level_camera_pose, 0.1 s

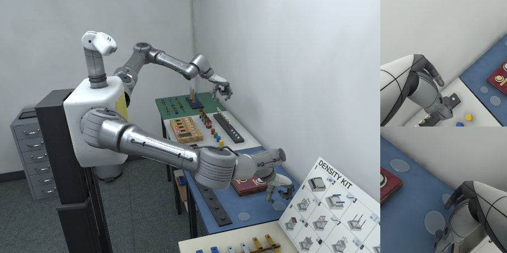R 312 814 1053, 0 100 0, 98 0 22, 32, tips 14 17 124, 16 84 125, 7 47 80, -11 44 71. L 133 559 1591, 0 100 0, -100 0 -5, 14, tips 16 -29 123, 18 -72 124, 7 -47 80, -11 -44 71. Base. Camera 851, -3 40 91, 100 6 0
R578703513500600500598500522032t500500500i500500500m500500500r500500500 L533640648500600500400500495014t500500500i500500500m500500500r500500500 B500500500

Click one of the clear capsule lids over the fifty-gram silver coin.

R578708514500600500598500522032t501500500m500500499 L533640648500600500400500495015t500499500
